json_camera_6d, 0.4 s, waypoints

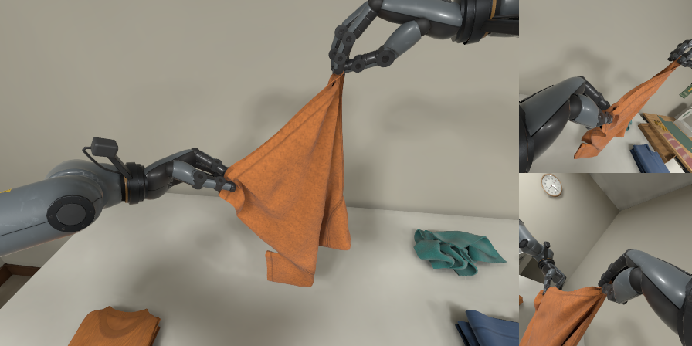R 124 -153 368, -58 53 62, -71 -70 -8, 0, tips 14 49 119, 24 53 124, 6 59 126, -13 50 121. L -54 16 442, 93 35 6, -16 58 -80, 0, tips 16 -40 124, 24 -53 125, 6 -51 125, -13 -48 121. Base. Head -4 33. Camera 1474, 0 -84 -54
{"right": {"position": [0.124, -0.153, 0.368], "rotation": [-0.387, 0.489, -0.782, -0.713, -0.696, -0.082], "gripper": 0.000, "thumb": [0.014, 0.049, 0.119], "index": [0.024, 0.053, 0.124], "middle": [0.006, 0.059, 0.126], "ring": [-0.013, 0.050, 0.121]}, "left": {"position": [-0.054, 0.016, 0.442], "rotation": [0.315, -0.736, -0.600, -0.165, 0.580, -0.798], "gripper": 0.000, "thumb": [0.016, -0.040, 0.124], "index": [0.024, -0.053, 0.125], "middle": [0.006, -0.051, 0.125], "ring": [-0.013, -0.048, 0.121]}, "base": [0.000, 0.000, 0.000], "head": [-0.071, 0.575]}

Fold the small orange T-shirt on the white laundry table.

{"right": {"position": [0.136, -0.146, 0.376], "rotation": [-0.556, 0.372, -0.743, -0.605, -0.794, 0.054], "gripper": 0.000, "thumb": [0.021, 0.071, 0.107], "index": [0.023, 0.036, 0.116], "middle": [0.006, 0.046, 0.119], "ring": [-0.013, 0.050, 0.121]}, "left": {"position": [-0.067, -0.007, 0.443], "rotation": [0.487, -0.619, -0.616, -0.120, 0.652, -0.749], "gripper": 0.000, "thumb": [0.022, -0.077, 0.105], "index": [0.022, -0.031, 0.115], "middle": [0.006, -0.039, 0.119], "ring": [-0.013, -0.049, 0.121]}, "base": [0.000, 0.000, 0.000], "head": [-0.071, 0.572]}
